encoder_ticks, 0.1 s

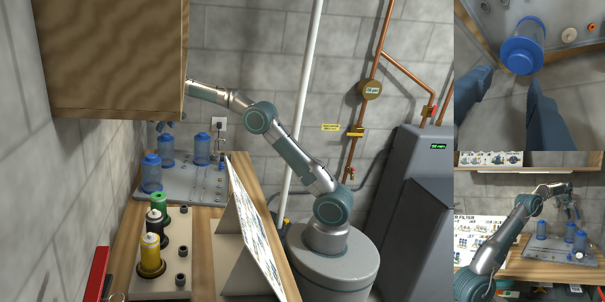R joints 5 46 42 -3 66 5, 830 -81 194, 44 -8 -90, 18 98 0, 57. Torso joints 61. Base. Camera 51 1014 720, 34 -84 -42, -91 -40 7
2106,2566,2524,2019,2802,2110,57,61,0,0,2048

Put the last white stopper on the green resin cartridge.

2107,2554,2577,2021,2762,2104,57,61,0,0,2048
